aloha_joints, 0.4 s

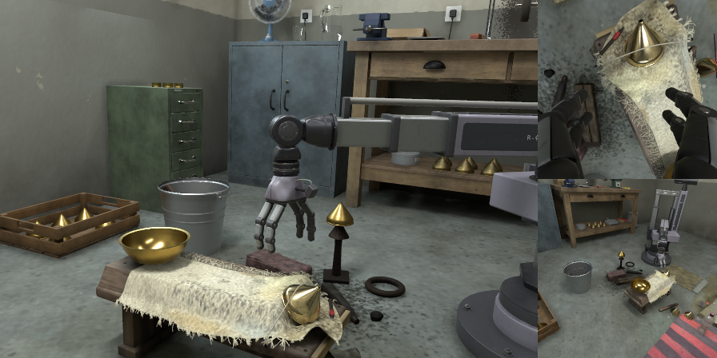R joints 11 105 105 3 -92 -36, 723 -113 315, -2 6 -100, 91 42 1, 108, tips 19 -62 147, 18 62 147, -18 61 147, -18 -62 147. Torso joints 230. Camera 1055 792 662, -29 -93 -21, -96 29 3
[0.187, 0.105, 0.105, 0.057, -1.605, -0.624, 0.86, 0.019, -0.062, 0.147, 0.018, 0.062, 0.147, -0.018, 0.061, 0.147, -0.018, -0.062, 0.147, 0.230]

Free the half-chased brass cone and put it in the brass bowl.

[0.060, 0.101, 0.101, 0.100, -1.675, -0.780, 0.86, 0.019, -0.062, 0.147, 0.018, 0.062, 0.147, -0.018, 0.062, 0.147, -0.018, -0.063, 0.147, 0.230]
